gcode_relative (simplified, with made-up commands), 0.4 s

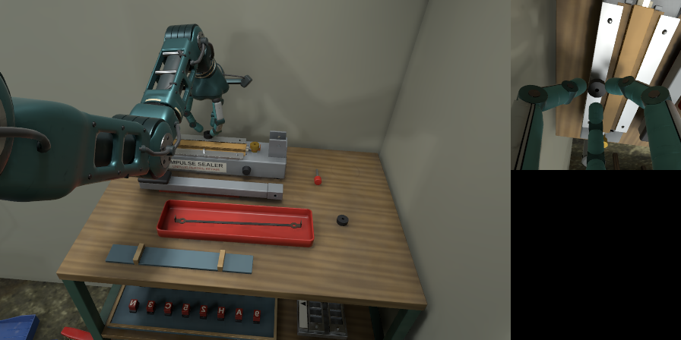R 668 -109 98, 1 0 -100, -91 41 -1, 27, tips 0 -22 153, 18 11 153, -20 11 153. Base. Camera -88 -205 574, 78 -3 -63, 0 -100 4

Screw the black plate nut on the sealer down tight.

G91 G1 X0.4 Y0.5 Z2.5 A0.0 B0.0 C0.0 S27.4
